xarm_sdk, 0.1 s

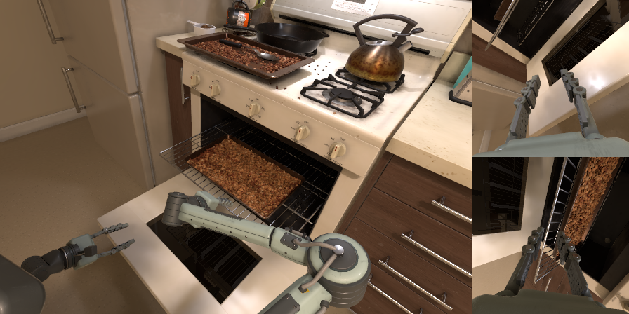R 568 -355 604, 55 -49 -68, 50 -46 73, 30. L 572 -27 454, 67 -63 -39, -73 -46 -51, 46. Camera 78 -314 1220, 77 -9 -63, -5 -100 9
right.set_servo_cartesian([568.3, -355.4, 604.0, 132.8, -0.2, 48.0])
right.set_gripper_position(217)
left.set_servo_cartesian([571.7, -27.3, 454.0, -127.9, -50.1, -102.7])
left.set_gripper_position(335)

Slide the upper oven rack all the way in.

right.set_servo_cartesian([550.2, -353.4, 589.0, 133.2, 0.2, 47.6])
left.set_servo_cartesian([558.4, -15.3, 437.0, -140.1, -52.9, -89.7])
